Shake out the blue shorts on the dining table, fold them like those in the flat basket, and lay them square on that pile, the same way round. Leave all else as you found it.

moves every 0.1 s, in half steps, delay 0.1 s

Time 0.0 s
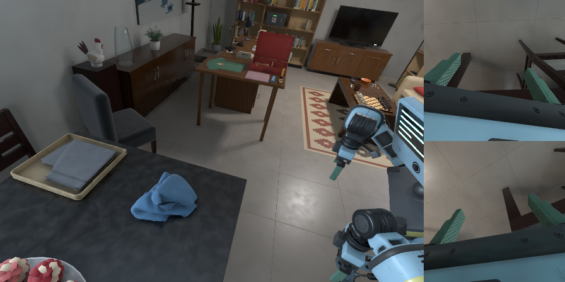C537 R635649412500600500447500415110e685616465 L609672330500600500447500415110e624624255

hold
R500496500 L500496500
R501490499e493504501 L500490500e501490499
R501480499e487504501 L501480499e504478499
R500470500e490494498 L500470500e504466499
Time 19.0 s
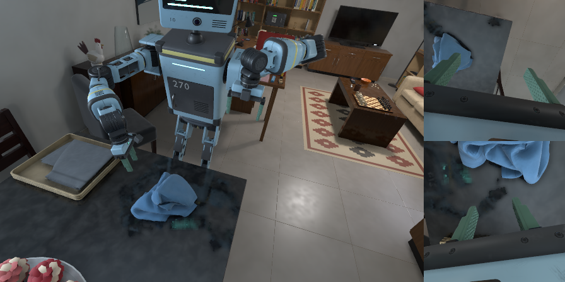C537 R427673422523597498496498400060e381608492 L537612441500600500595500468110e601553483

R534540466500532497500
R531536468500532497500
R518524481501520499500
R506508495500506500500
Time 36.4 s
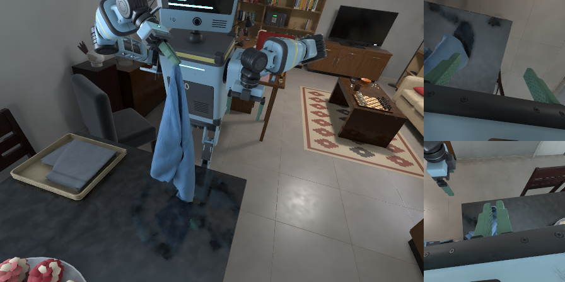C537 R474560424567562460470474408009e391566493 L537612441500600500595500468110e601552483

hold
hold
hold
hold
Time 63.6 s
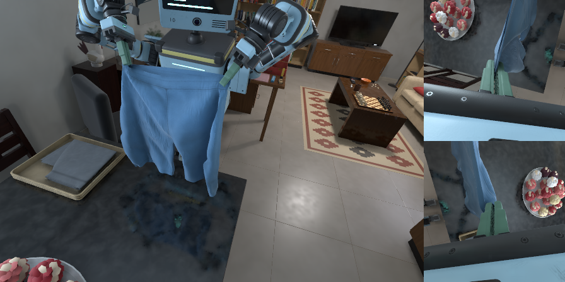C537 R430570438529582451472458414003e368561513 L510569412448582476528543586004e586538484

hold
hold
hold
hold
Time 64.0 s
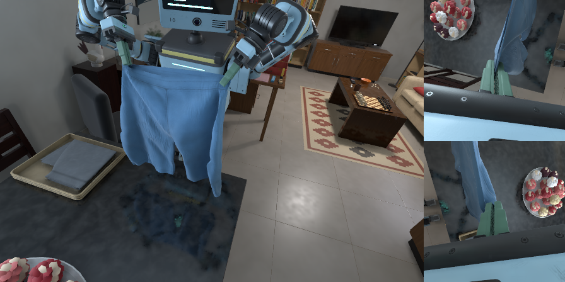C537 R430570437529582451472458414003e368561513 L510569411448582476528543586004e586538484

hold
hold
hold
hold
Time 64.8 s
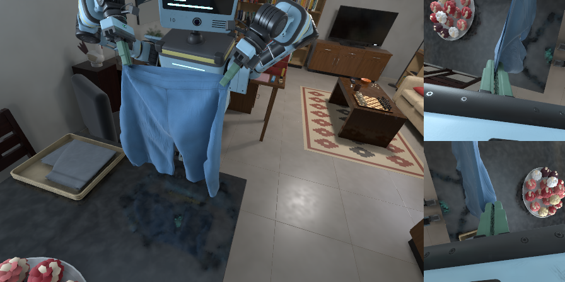C537 R430570437529582451472458414003e368561513 L510569411448582476528543586004e586538484

hold
hold
hold
hold
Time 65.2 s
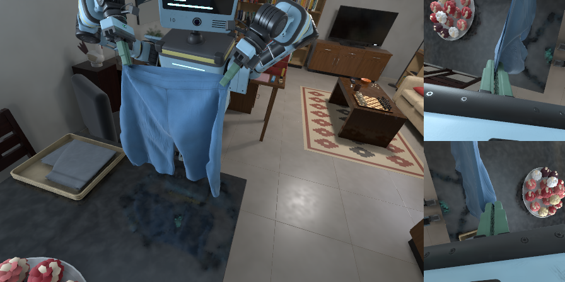C537 R430570437529582451472458414003e368561513 L510569411448582476528543586004e586538484

hold
hold
hold
hold
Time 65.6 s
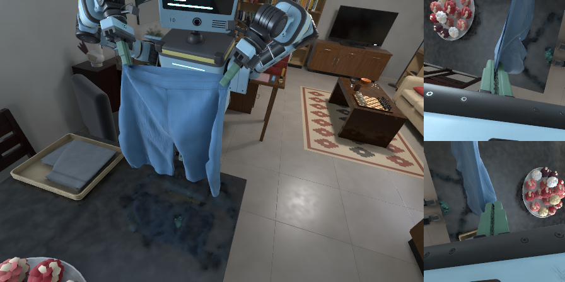C537 R430570437529582451472458414003e368561513 L510569411448582476528543586004e586538484

hold
hold
hold
hold
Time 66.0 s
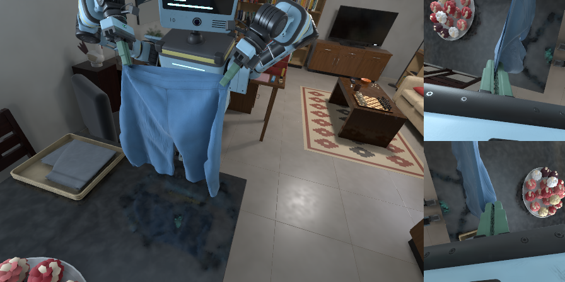C537 R430570437529582451472458414003e368561513 L510569411448582476528543586004e586538484

hold
hold
hold
hold
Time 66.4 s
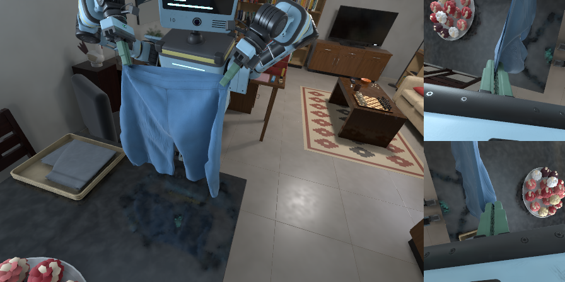C537 R430570437529582451472458414003e368561513 L510569411448582476528543586004e586538484

hold
hold
hold
hold
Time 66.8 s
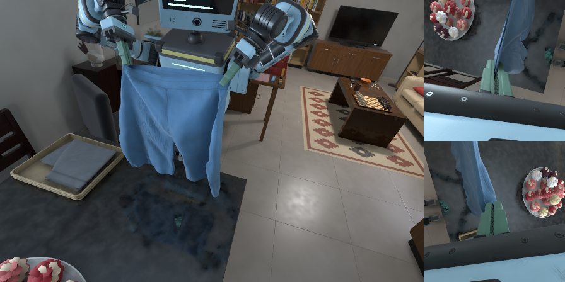C537 R430570437529582451472458414003e368561513 L510569411448582476528543586004e586538484

hold
hold
R497500500 L497502500
R499492496500502503500 L493494498e498506489
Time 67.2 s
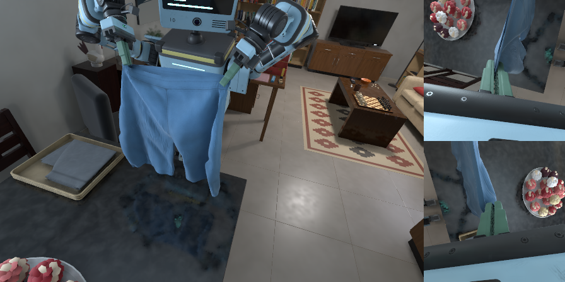C537 R430570437529582451472458414003e368561513 L510569411448582476528543586004e586538484

R495452483 L489454483e480504472
R490408469 L488410467e457500458
R488390464 L488392461500502500500e439498450
R492428474500500500500 L494430473e456502462
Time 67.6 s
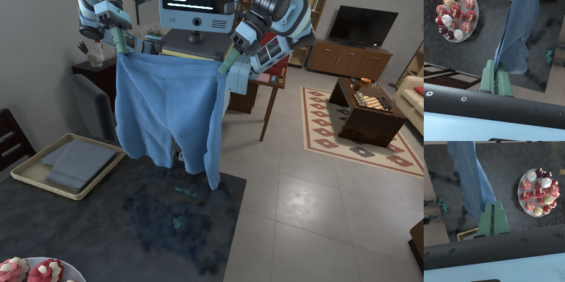C537 R428556433528582451472458414003e374556511 L507556407448582476528543586004e582538478

R497476491 L499478490501500501500
R501536510 L504536510e533518500
R506590527 L509588527e568536511
R509614536 L513614534e577544515
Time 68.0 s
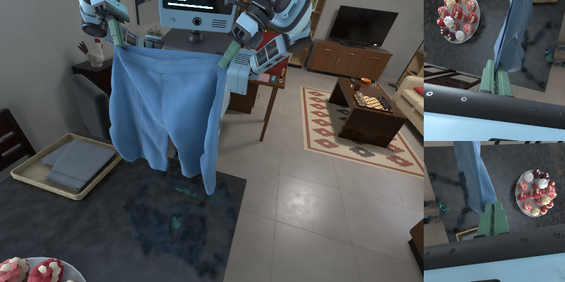C537 R428556432528582450472457414003e378553509 L507556406448582477529542586004e579540474

R509606533 L512604533e565540513
R505558520 L506558521e535522508
R498504504 L503502503e503500503
R493442484 L498442483e469478493
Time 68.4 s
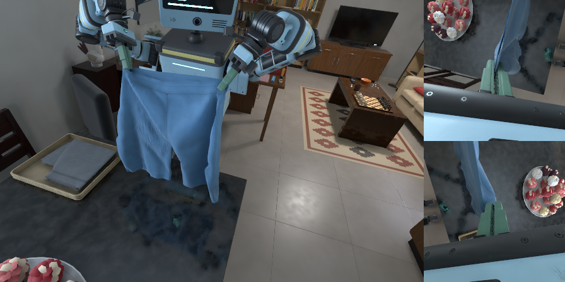C537 R430573437528582450472458414003e367562513 L509573411447582477529542586004e591547476

R490398471 L491396470e441462487
R488382467 L487382466e421458483
R491416476 L491416473e437472485
R496464490 L498462489
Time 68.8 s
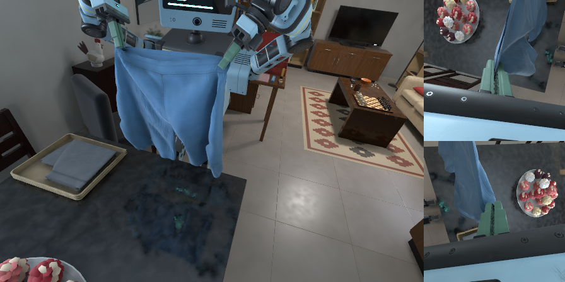C537 R428552431528582451472458414003e377554510 L507552405448582478529542586004e580540474

R501520507 L504520507
R506580521 L511580523
R509612533 L513612532
R509612536e440546526 L513610534
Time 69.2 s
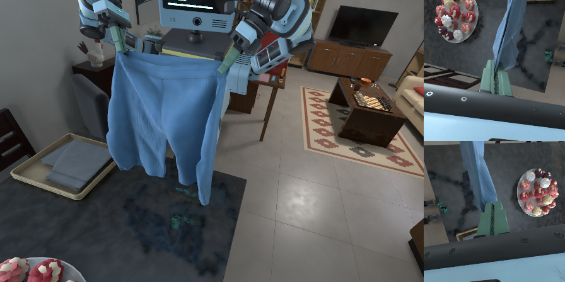C537 R429561433528582450472457414003e375555510 L508561408448582477529542586004e582541474

R506570524e465526519 L509570524
R501516507 L504514507
R495450489 L496450487
R490406471 L491406470
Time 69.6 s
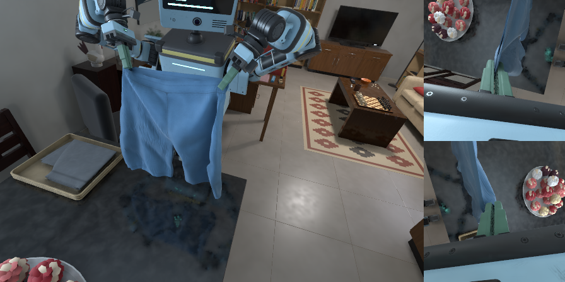C537 R430571437528582451472458414003e367562513 L509571411447582477528542586004e591547476

R487384466 L488382464
R491406473 L490404471
R495454489 L496452487
R500510503 L504510502
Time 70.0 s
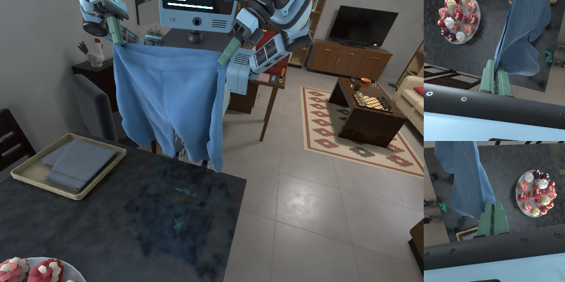C537 R428550430528582451472458414003e379552509 L506550405448582478529542586004e577539473

R505568520 L509568519
R507606531 L513606532e577542515
R509616536e437552523 L514616536e576548514
R506580527e460532519 L510580526e548532510
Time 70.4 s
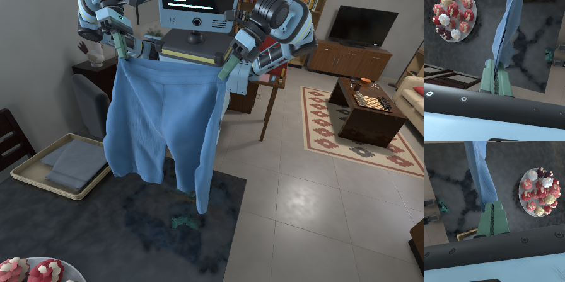C537 R429566435528582450472457414003e372558511 L508567409448582477529542586004e585543475

R504528513 Le518510505
R498494504 L501492504
R499476501 L500476500
R500480500 L501480499
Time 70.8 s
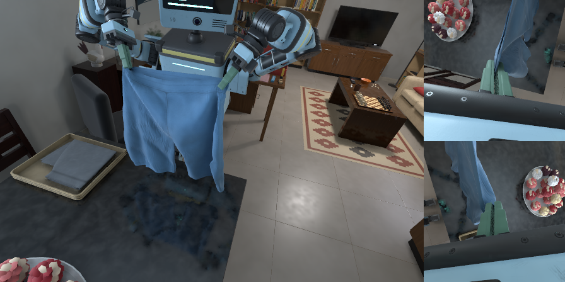C537 R430572437528582451472458414003e367561513 L509572412447582477529542586004e591547476

hold
hold
hold
hold
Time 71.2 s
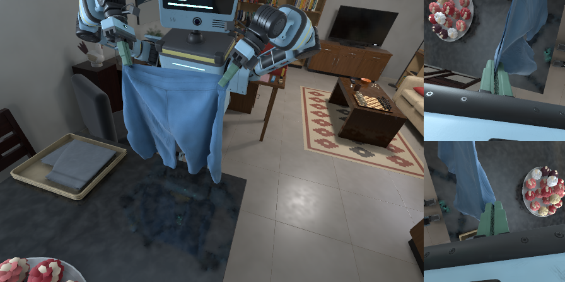C537 R430570437528582451472458414003e368560513 L509570411448582477529542586004e590546476

hold
hold
hold
hold
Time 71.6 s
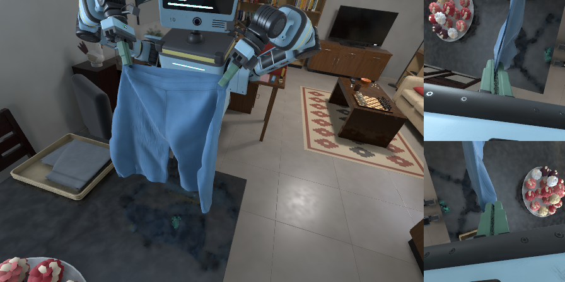C537 R430570437528582451472458414003e368560513 L509570411447582477529542586004e590546476

hold
hold
hold
hold
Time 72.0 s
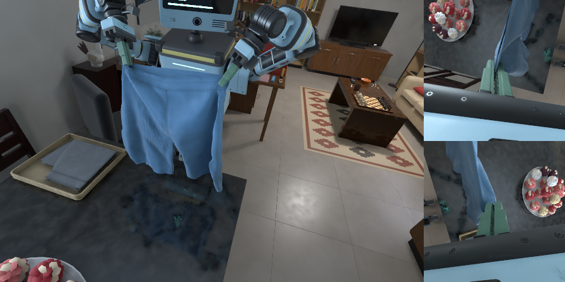C537 R430570437528582451472458414003e368560513 L509570411447582477529542586004e590546476

hold
hold
hold
hold
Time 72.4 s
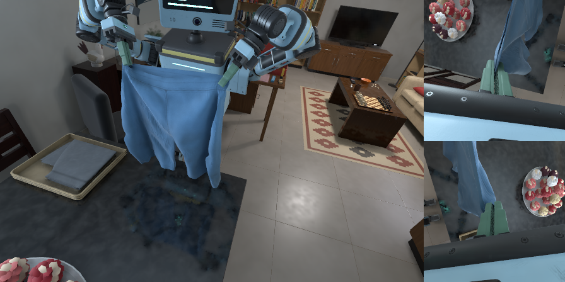C537 R430570437528582451472458414003e368560513 L509570411447582477529542586004e590546476

hold
hold
hold
hold
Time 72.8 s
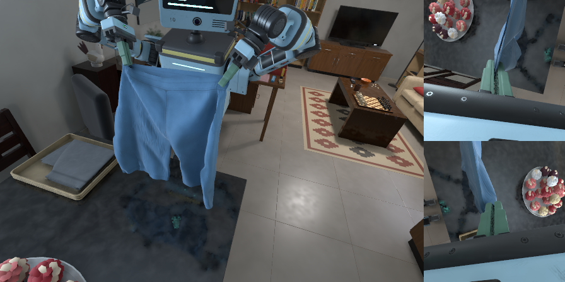C537 R430570437528582451472458414003e368560513 L509570411447582477529542586004e590546476

hold
hold
hold
hold
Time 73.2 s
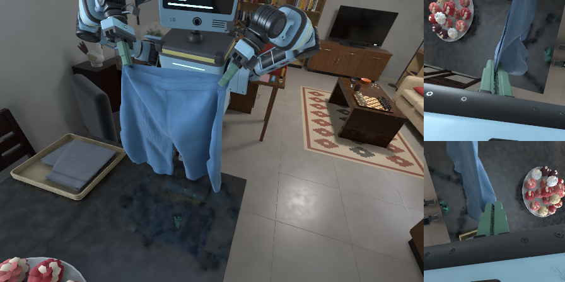C537 R430570437528582451472458414003e368560513 L509570411447582477529542586004e590546476

hold
hold
hold
hold
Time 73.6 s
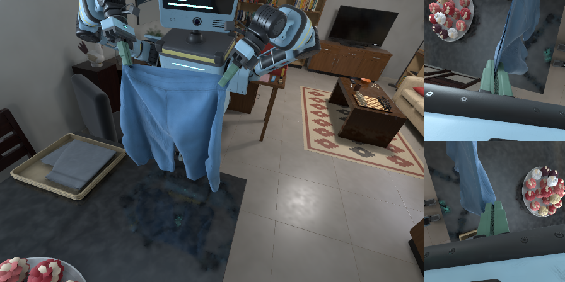C537 R430570437528582451472458414003e368560513 L509570411447582477529542586004e590546476

hold
hold
hold
hold
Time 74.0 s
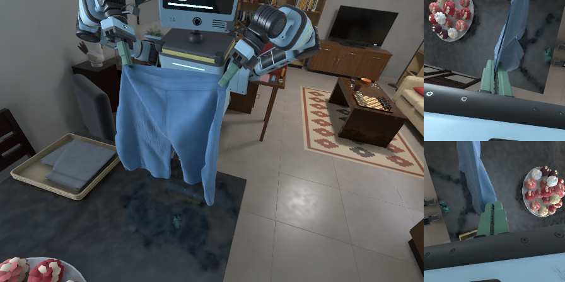C537 R430570437528582451472458414003e368560513 L509570411447582477529542586004e590546476

hold
hold
hold
hold
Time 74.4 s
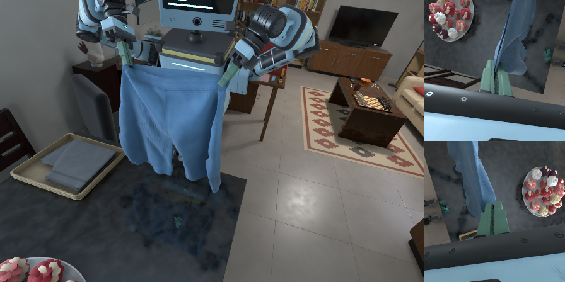C537 R430570437528582451472458414003e368560513 L509570411447582477529542586004e590546476

hold
hold
hold
hold
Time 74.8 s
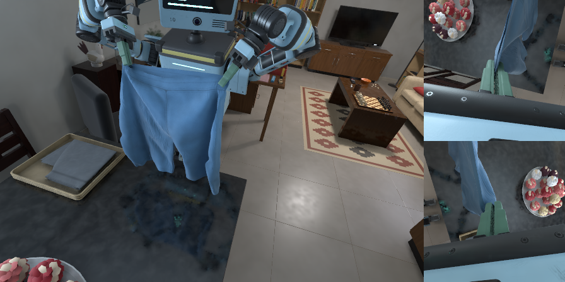C537 R430570437528582451472458414003e368560513 L509570411447582477529542586004e590546476

hold
hold
hold
hold
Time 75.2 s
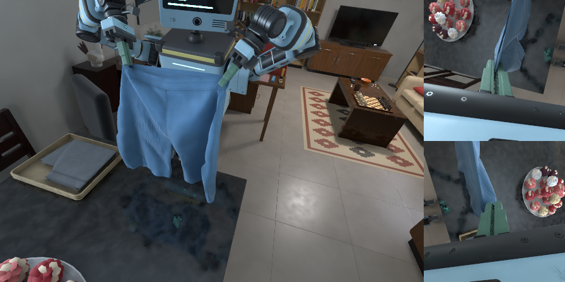C537 R430570437528582451472458414003e368560513 L509570411447582477529542586004e590546476

hold
hold
hold
hold
